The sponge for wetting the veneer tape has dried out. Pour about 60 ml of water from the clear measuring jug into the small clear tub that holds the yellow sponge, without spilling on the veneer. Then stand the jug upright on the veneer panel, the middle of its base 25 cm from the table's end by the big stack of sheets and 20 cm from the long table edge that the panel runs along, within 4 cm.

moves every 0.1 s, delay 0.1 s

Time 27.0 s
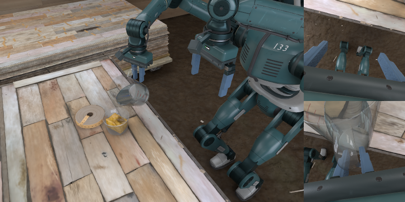C541 R486636443499600498417500555022e523572509 L540595381500600500452500588110e610553358

R500494499502500499500
R499494499502500499500
R499493498502500499500
R499492498502500499500
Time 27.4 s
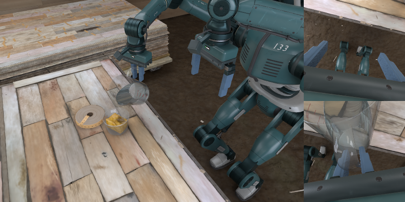C541 R485634442502600503417500555022e523571505 L540595381500600500452500588110e610553358

R499493498502500499500
R499494499502500498500
R499494499502500499500
R500495498501500500500
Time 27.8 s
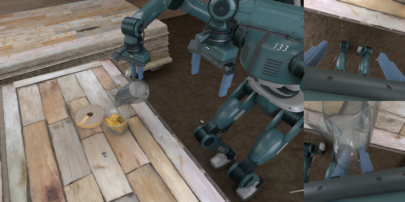C541 R485632442505600506417500555022e523571502 L540595381500600500452500588110e610553358

R500496499
hold
hold
hold
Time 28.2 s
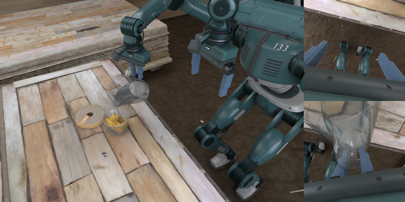C541 R485631442505600507416500555022e523571501 L540595381500600500452500588110e610553358

hold
hold
R500498500500500500500
hold
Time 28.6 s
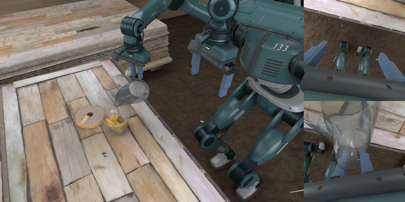C541 R485631442505600508416500555022e523571501 L540595381500600500452500588110e610553358

hold
hold
hold
hold
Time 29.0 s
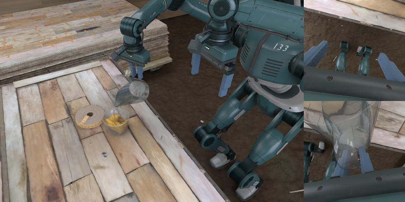C541 R485631442505600508416500555022e523571500 L540595381500600500452500588110e610553358

hold
hold
hold
hold
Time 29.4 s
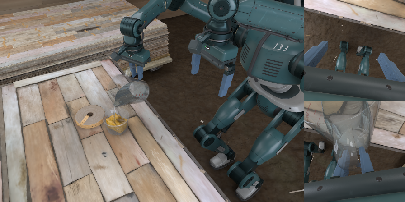C541 R485631442505600508416500555022e523571500 L540595381500600500452500588110e610553358

hold
R500497499
R500496499500500500500
R500496499
